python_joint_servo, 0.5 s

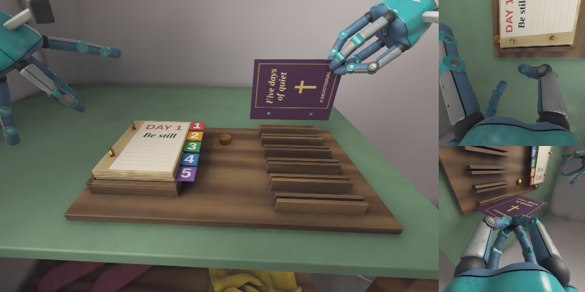R joints 68 37 -49 61 113 -77 -24, 567 -103 150, -11 73 -67, 63 57 52, 2, tips 0 -8 122, 8 0 123, 0 7 122, -7 0 123. L joints 57 90 -67 130 -107 45 -70, 425 301 112, 40 -30 -86, -64 -77 -3, 31, tips 0 23 123, 96 0 108, 0 -22 123, -96 0 108. Torso joints 402. Base. Head 12 34. Camera 164 18 233, 82 17 -55, 20 -98 0
right.servo_j([1.190, 0.641, -0.850, 1.066, 1.968, -1.352, -0.427])
right.gripper.move(0.002)
right.move_thumb(0.000, -0.008, 0.122)
right.move_index(0.008, 0.000, 0.123)
right.move_middle(0.000, 0.007, 0.122)
right.move_ring(-0.007, 0.000, 0.123)
left.servo_j([1.003, 1.568, -1.172, 2.262, -1.861, 0.794, -1.216])
left.gripper.move(0.031)
left.move_thumb(0.000, 0.023, 0.123)
left.move_index(0.096, 0.000, 0.108)
left.move_middle(0.000, -0.022, 0.123)
left.move_ring(-0.096, 0.000, 0.108)
torso.move(0.402)
base.move(0.000, 0.000, 0.000)
head.move(0.201, 0.586)

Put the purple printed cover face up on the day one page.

right.servo_j([1.307, 0.710, -0.805, 1.185, 2.056, -1.368, -0.154])
right.gripper.move(0.000)
right.move_thumb(0.000, 0.009, 0.111)
right.move_index(-0.018, 0.000, 0.103)
right.move_middle(0.000, -0.018, 0.103)
right.move_ring(0.020, 0.000, 0.102)
left.servo_j([1.004, 1.568, -1.172, 2.263, -1.861, 0.795, -1.216])
left.gripper.move(0.032)
left.move_index(0.097, 0.000, 0.108)
left.move_ring(-0.097, 0.000, 0.108)
